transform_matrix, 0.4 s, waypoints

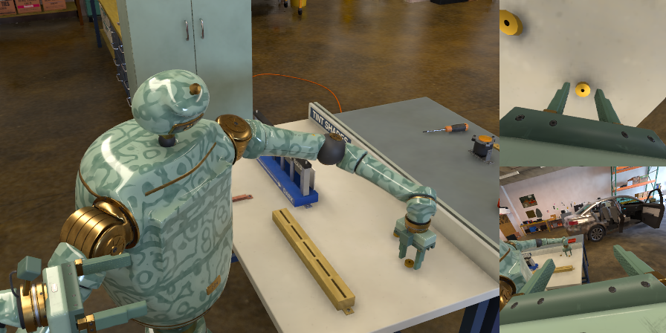R 255 -350 478, 59 81 -7, 81 -58 3, 110. L 522 464 25, 0 0 -100, 89 -46 0, 47. Base. Camera 717 -744 1025, -45 73 -51, 86 51 -2
right matrix: 0.015 0.811 0.585 0.255 0.076 -0.585 0.808 -0.350 0.997 0.032 -0.070 0.478; gripper: 0.110
left matrix: 0.460 0.888 -0.004 0.522 0.888 -0.460 -0.002 0.464 -0.003 -0.003 -1.000 0.025; gripper: 0.047
base: 0.000 0.000 0.000

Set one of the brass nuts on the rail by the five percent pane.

left matrix: 0.460 0.888 -0.004 0.522 0.888 -0.460 -0.002 0.463 -0.003 -0.003 -1.000 0.017
